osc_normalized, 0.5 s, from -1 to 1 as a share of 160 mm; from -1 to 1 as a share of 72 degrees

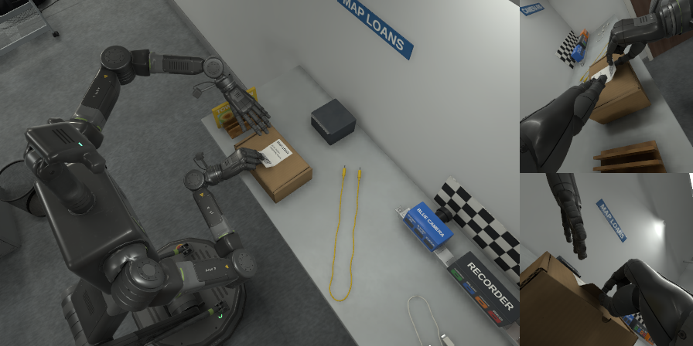R 502 -3 96, 78 -31 -54, 56 -3 83, 0, tips 16 42 122, 17 54 124, 6 45 62, -10 43 56, -22 41 51. L 546 162 91, 2 -12 -99, -18 98 -12, 30, tips 56 -104 74, 27 -144 97, 4 -154 102, -18 -144 97, -40 -122 87. Base. Camera 232 -599 1185, 19 45 -87, 82 -56 -10

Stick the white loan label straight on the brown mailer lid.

[-0.004, -0.009, 0.005, 0.000, 0.000, 0.000, 1.00, 0.000, 0.000, 0.000, 0.000, 0.000, 0.000, 0.000, 0.000, 0.000, 0.000, 0.000, 0.000, 0.000, 0.000, 0.000, -0.009, -0.006, 0.004, 0.000, 0.000, 0.000, 0.38, 0.000, 0.000, 0.000, 0.000, 0.000, 0.000, 0.000, 0.000, 0.000, 0.000, 0.000, 0.000, 0.000, 0.000, 0.000, 0.000, 0.000, 0.000]
